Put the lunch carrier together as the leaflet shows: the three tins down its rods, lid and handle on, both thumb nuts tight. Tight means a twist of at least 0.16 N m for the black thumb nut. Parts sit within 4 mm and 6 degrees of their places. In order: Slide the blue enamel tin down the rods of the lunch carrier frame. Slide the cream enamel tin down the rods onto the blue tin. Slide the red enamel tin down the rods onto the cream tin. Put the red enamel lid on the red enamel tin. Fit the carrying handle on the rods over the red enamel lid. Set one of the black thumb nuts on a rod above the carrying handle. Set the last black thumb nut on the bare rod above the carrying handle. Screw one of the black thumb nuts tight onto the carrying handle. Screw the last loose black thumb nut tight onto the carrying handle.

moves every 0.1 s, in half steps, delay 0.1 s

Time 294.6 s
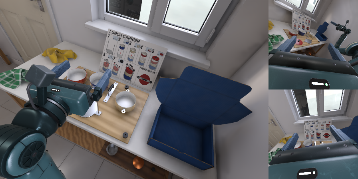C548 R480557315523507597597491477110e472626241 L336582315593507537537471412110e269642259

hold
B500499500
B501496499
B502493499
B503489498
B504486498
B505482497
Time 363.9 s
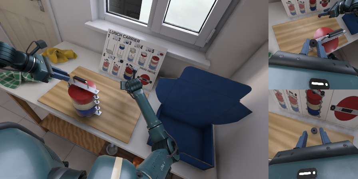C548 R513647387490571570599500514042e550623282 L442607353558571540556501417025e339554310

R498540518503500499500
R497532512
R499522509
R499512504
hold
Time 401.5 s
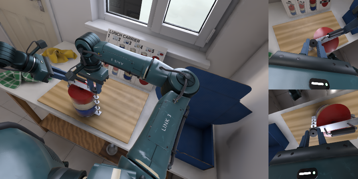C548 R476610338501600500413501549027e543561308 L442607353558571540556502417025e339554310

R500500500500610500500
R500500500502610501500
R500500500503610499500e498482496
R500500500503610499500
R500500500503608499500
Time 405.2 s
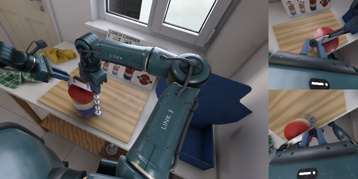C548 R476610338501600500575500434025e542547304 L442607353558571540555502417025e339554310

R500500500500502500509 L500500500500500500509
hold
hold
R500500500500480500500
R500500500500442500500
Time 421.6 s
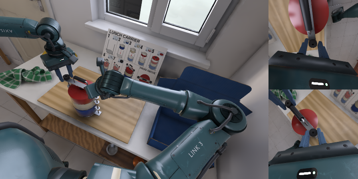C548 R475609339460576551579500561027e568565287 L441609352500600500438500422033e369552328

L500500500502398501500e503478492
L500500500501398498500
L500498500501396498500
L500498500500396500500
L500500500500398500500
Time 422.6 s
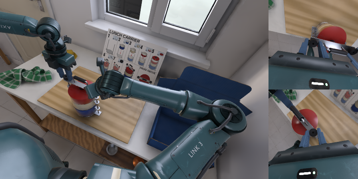C548 R475609339460576551579500561027e568566287 L441609352500600500596500472033e371543325

L500500500500398500500
L500500500500398500500
L500498500500396500500e512474489
L500498500500396500500
L502500501501398498500
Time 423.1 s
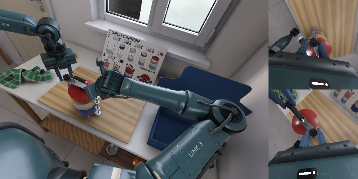C548 R475609339460576551579500561027e568566287 L441609352500600500577500564033e373537323

L500500500501398498500
L500498500498404499500e516474486
L500500500498440499500
L500500500500480500500
hold
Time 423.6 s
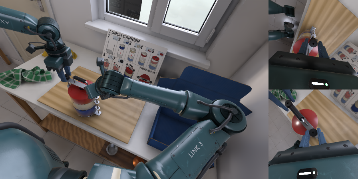C548 R475609339460576551579500561027e568566287 L441609352500600500512500599033e377530320

hold
L500500500500508500488
L499500502500522500500
L499500502500556500500
L500500500500592500500
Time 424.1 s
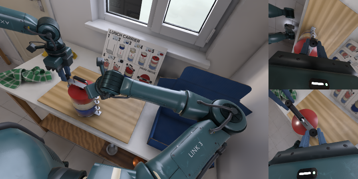C548 R475609339460576551579500561027e568566287 L441609352500600500525500597026e376531320

L500500500500606500500
L500500500500608500494
L500500500502610501500
L500500500502610501500
L500500500500608500500e495518508
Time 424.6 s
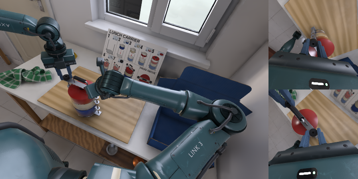C548 R475609339460576551579500561027e568566287 L441609352500600500595500530025e372538324

L500500500500608500500
L500500500500610500500
L500502500500610500500
L500502500500610500500
L500502500500608500500e497514505
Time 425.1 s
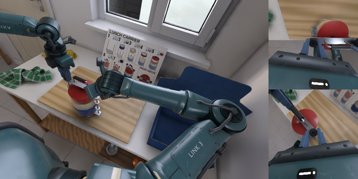C548 R475609339460576551579500561027e568566287 L441609352500600500575500434025e370544326

L500502500500608500500
L501502498502610501500
L501502498500610500500
L501502498500610500500
L501502498500610500500e498514503
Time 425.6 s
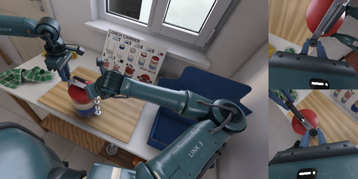C548 R475609339460576551579500561027e568565287 L441609352500600500481500402025e369549328

L501502498500610500500
L501502498502608501500
L501502498500608500500
L501502498500610500500e501510503
L501502498500610500500
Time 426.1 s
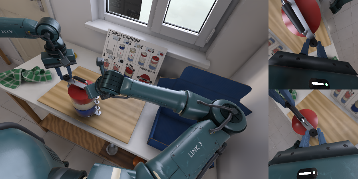C548 R475609339460576551579500561027e568566287 L441609352500600500406500466025e369554329

L501502498500610500500
L501502498500610500500
L501502498500610500500e501510503
L501502498500604500500
L501502498500572500500
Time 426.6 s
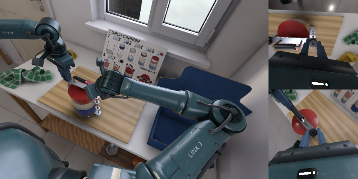C548 R475609339460576551579500561027e568566287 L441609352500600501423500564025e369557330

L501502498500538500500
L501502498500516500500
hold
hold
L501504498498492499510
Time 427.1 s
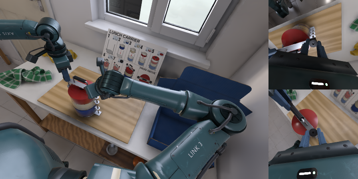C548 R475609339460576551579500561027e568566287 L441609352500600501443499582025e368558330

L501504498498478499508
L501504498500444500500
L500500500500414500500e504484498
L502498501500400500500
L502498501500398500500
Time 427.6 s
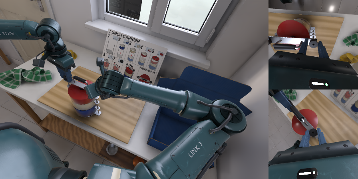C548 R475609339460576551579500561027e568566287 L441610352500600500411500545033e369557330

L500500500500398500500
L500500500500396500500
L500500500500396500500e501484496
L500500500501398498500
L500500500501398498500
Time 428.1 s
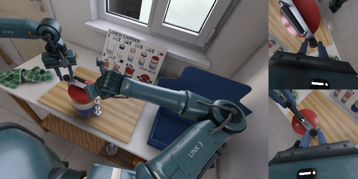C548 R475609339460576551579500561027e568566287 L441610352500600500413500451033e369554329

L500500500500396500500
L500498500500396500500e503480495
L500500500500398500500
L500500500500398500500
L500500500500396500500
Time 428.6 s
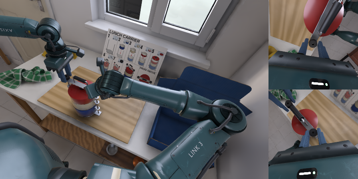C548 R475609339460576551579500561027e568566287 L441610352500600500491500400033e370550328

L500500500500396500500e503480492
L500500500501398498500
L500500500501398498500
L500500500500398500500
L500500500500398500500e507478493
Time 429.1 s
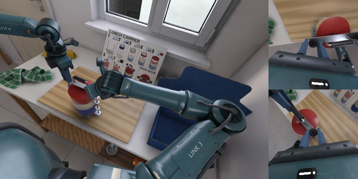C548 R475609339460576551579500561027e568566287 L441610352500600500578500437033e370545326

L500498500500396500500
L500498500500396500500
L499500502500398500500
L500500500500398500500e509476489
L500500500501398498500
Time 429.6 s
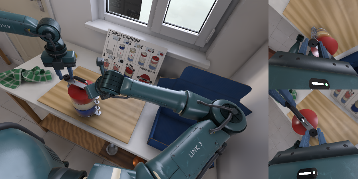C548 R475609339460576551579500561027e568566287 L441610352500600500595500530033e372540324

L500500500501398498500
L500500500498396499500
L500498500498396499500
L500498500500404500500e516472486
L500500500500442500500
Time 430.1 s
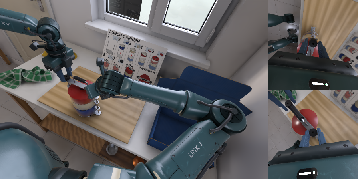C548 R475609339460576551579500561027e568566287 L441610352501600500529500596033e375534321

L500500500500480500500
hold
hold
L500500500500508500488
L500500500500522500500
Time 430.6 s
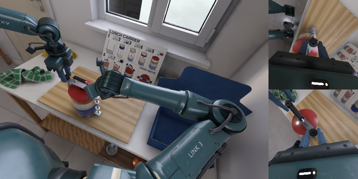C548 R475609339460576551579500561027e568566287 L441610352500600500513500599033e376531320

L500500500500558500500
L500500500500592500500
L500500500500606500500
L500500500502608501494
L502500501502608501500
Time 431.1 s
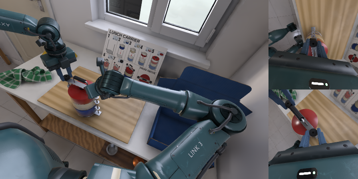C548 R475609339460576551579500561027e568566287 L441610352500600500575500566025e374536323

L502502501500610500500e495518508
L500502500500610500500
L500502500502608501500
L500502500500608500500
L503502499500610500500
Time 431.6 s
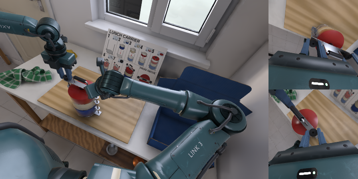C548 R475609339461576551579500561027e568566287 L441609352500600500595500470025e371542325

L503502499500610500500
L501502498500610500500e498514506
L501502498500610500500
L501502498500610500500
L501502498500608500500
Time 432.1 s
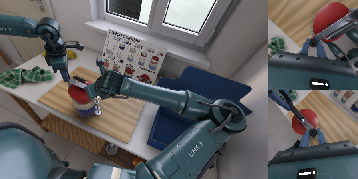C548 R475609339461576551579500561027e568565287 L441609352501600500522500402025e370548327

L503502499502610501500
L501502498500610500500e502512504
L502502497500610500500
L502502497500610500500
L501502498500610500500
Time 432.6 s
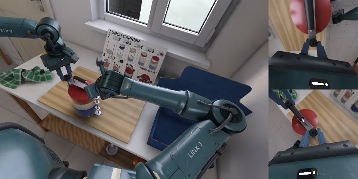C548 R475609339461576551579500561027e568566287 L441609352500600500427500431025e369552328

L502502497500610500500e499514504
L502502497500610500500
L502504497500608500500
L502504497500608500500e501510503
L501504498500610500500
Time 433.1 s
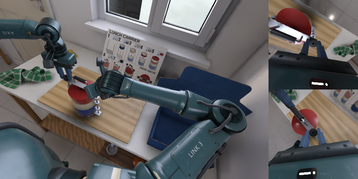C548 R475609339461576551579500561027e568566287 L441609352500600500404500527025e369557330

L501504498500604500500
L501504498500574500500
L501504498500540500500
L501504498500516500500
hold
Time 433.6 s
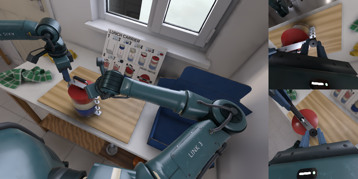C548 R475609339461576551579500561027e568566287 L441609352500600501442500582025e369559330

hold
L500500500500500500500
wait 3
L501502498500492500510
L502504497500478500508
L502504497498446499500
